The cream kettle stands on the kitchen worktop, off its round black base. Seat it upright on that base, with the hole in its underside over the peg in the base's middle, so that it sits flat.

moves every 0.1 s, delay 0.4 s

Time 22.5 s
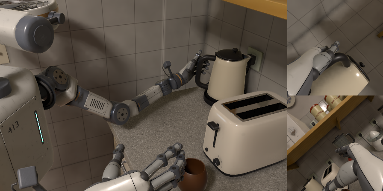C530 R499588348539499592588473462096t515488623i521606624m504606625r487607622l472604602e405624283 L570624521597488480483520403000t564404580i523421605m505417611r487424605l468432591e470642462

L490490510498504507500e489491516
L491483510499502506500e494492511
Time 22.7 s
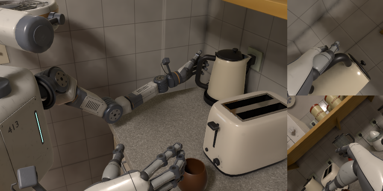C530 R499588348539499592588473462096t515488623i521606624m504606625r487607622l472604602e405624283 L568625522597494476477516404000t564405580i523420605m505416611r487422606l469432591e461642473

L489478508500500504500e495494507
L487476506501500503500e495497505
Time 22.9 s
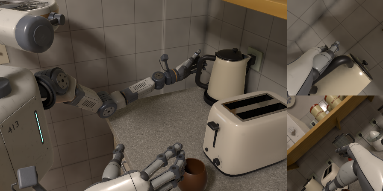C530 R499588348539499592588473462096t515488623i521606624m504606625r487607622l472604602e405624283 L566625523596500473473514405000t564405580i523420605m505416611r487422606l469432591e456640478

L485474504501500503500
L485474502
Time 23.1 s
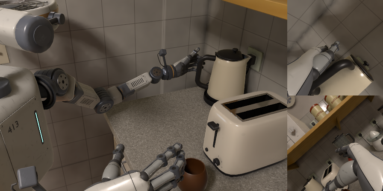C530 R499588348539499592588473462096t515488623i521606624m504606625r487607622l472604602e405624283 L564623525595505470470511405000t564405580i523420605m505416611r487422606l469432591e455638481

L484474502500500502500
L485475502
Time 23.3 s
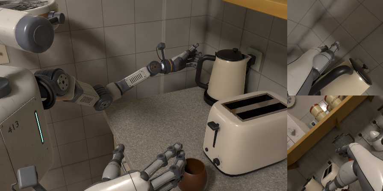C530 R499588348539499592588473462096t515488623i521606624m504606625r487607622l472604602e405624283 L561618527595508471470511405000t564405580i523420605m505416611r487422606l469432591e454637482

L489481501501501501500
L494489500
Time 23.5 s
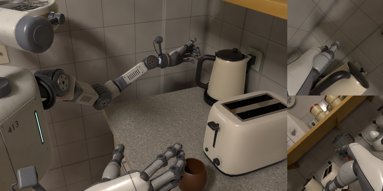C530 R499588348539499592588473462096t515488623i521606624m504606625r487607622l472604602e405624283 L558612528595510471470511405000t564405580i523420605m505416611r487422606l469432591e453637483

L497495500500500501500
hold
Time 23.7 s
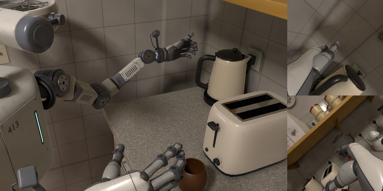C530 R499588348539499592588473462096t515488623i521606624m504606625r487607622l472604602e405624283 L555608528595511471470511405000t564405580i523420605m505416611r487422606l469432591e452636484

hold
hold
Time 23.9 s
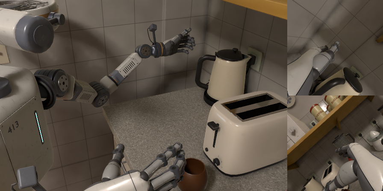C530 R499588348539499592588473462096t515488623i521606624m504606625r487607622l472604602e405624283 L552603528595512470469511406000t564405580i523420605m505416611r487422606l469432591e451635485

hold
hold
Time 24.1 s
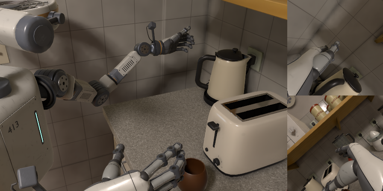C530 R499588348539499592588473462096t515488623i521606624m504606625r487607622l472604602e405624283 L552602528595513471469511405000t564405580i523420605m505416611r487422606l469432591e451635485

L501502500
hold
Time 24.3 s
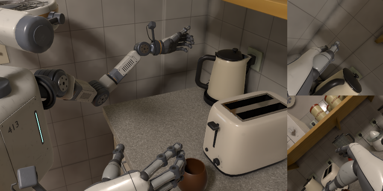C530 R499588348539499592588473462096t515488623i521606624m504606625r487607622l472604602e405624283 L552602528595513471469511405000t564405580i523420605m505416611r487422606l469432591e451635485

L501501500
hold
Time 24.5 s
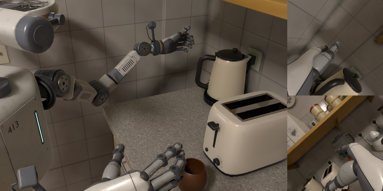C530 R499588348539499592588473462096t515488623i521606624m504606625r487607622l472604602e405624283 L552602528595513471469511405000t564405580i523420605m505416611r487422606l469432591e451635485

hold
hold
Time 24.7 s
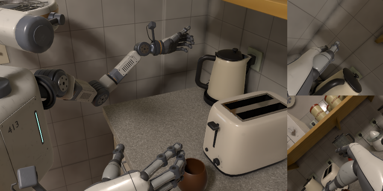C530 R499588348539499592588473462096t515488623i521606624m504606625r487607622l472604602e405624283 L552603528595513471469511405000t564405580i523420605m505416611r487422606l469432591e451635485

hold
hold
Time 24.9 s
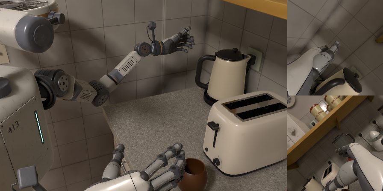C530 R499588348539499592588473462096t515488623i521606624m504606625r487607622l472604602e405624283 L552603528595513470469511405000t564405580i523420605m505416611r487422606l469432591e451635485

hold
hold
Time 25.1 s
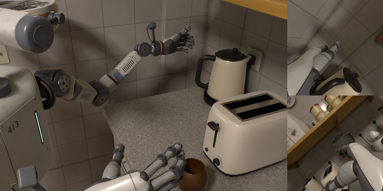C530 R499588348539499592588473462096t515488623i521606624m504606625r487607622l472604602e405624283 L552603528595513470469511405000t564405580i523420605m505416611r487422606l469432591e451635485

hold
hold
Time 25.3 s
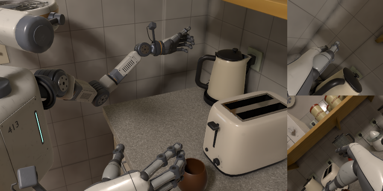C530 R499588348539499592588473462096t515488623i521606624m504606625r487607622l472604602e405624283 L552603528595513471469511405000t564405580i523420605m505416611r487422606l469432591e451635485

hold
hold
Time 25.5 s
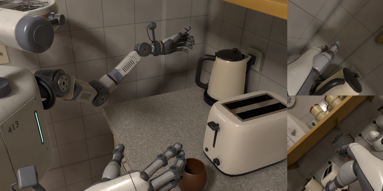C530 R499588348539499592588473462096t515488623i521606624m504606625r487607622l472604602e405624283 L552603528595513471469511405000t564405580i523420605m505416611r487422606l469432591e451635485

hold
hold
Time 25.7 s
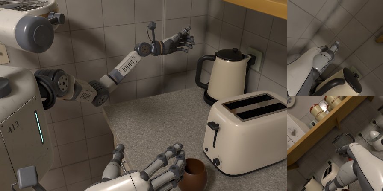C530 R499588348539499592588473462096t515488623i521606624m504606625r487607622l472604602e405624283 L552603528595513471469511405000t564405580i523420605m505416611r487422606l469432591e451635485

hold
hold
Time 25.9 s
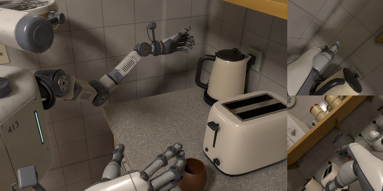C530 R499588348539499592588473462096t515488623i521606624m504606625r487607622l472604602e405624283 L552603528595513471469511405000t564405580i523420605m505416611r487422606l469432591e451635485

hold
hold
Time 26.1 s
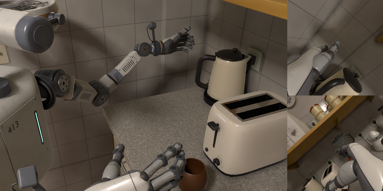C530 R499588348539499592588473462096t515488623i521606624m504606625r487607622l472604602e405624283 L552603528595513471469511405000t564405580i523420605m505416611r487422606l469432591e451635485

hold
hold
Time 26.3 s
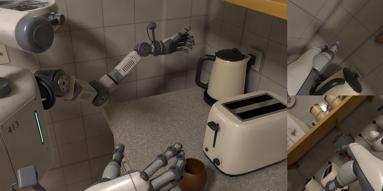C530 R499588348539499592588473462096t515488623i521606624m504606625r487607622l472604602e405624283 L552603528595513471469511405000t564405580i523420605m505416611r487422606l469432591e451635485

done
